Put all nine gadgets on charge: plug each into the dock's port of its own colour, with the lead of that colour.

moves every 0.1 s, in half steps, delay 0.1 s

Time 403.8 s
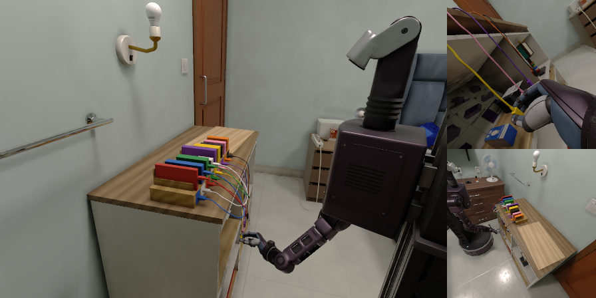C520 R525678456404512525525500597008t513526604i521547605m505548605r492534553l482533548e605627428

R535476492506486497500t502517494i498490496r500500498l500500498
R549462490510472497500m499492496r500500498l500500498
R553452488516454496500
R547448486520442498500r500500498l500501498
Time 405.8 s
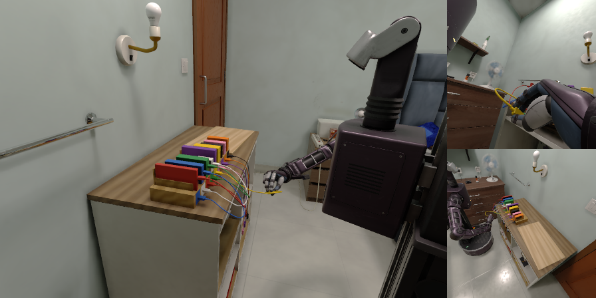C520 R546608441460551424439423480008t513526604i521546606m506548605r491536547l482535542e633572483

R486414500546476513500t503518493
R480420502546480511500
R473434507545482509500
R463448513545482509500
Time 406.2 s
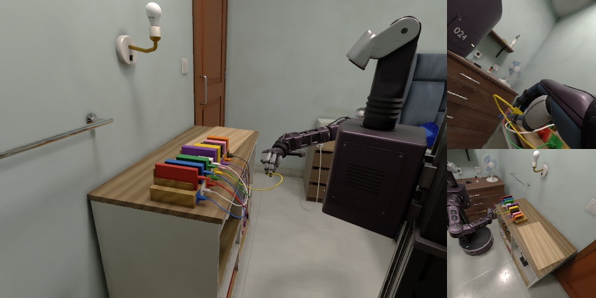C520 R544590441466572440453432444008t513527604i521546606m506548605r491536547l481535542e631562486

R452464520543482507500
R443476525543484505500e431464516
R433490532545486505500
R430498535545486503500
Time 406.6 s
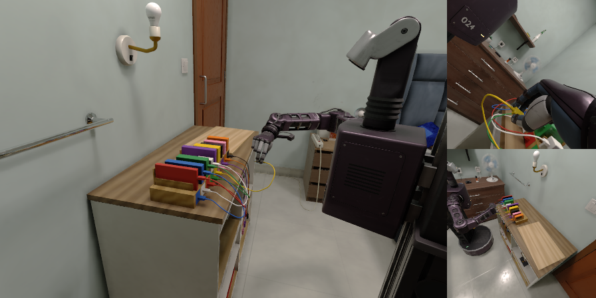C520 R534582447469587462465452419008t513527604i521546606m506548605r491536547l481535542e618554490

R432504534540488501500
R439504532534490502500
R456502521526494501500
R473500511516496500500
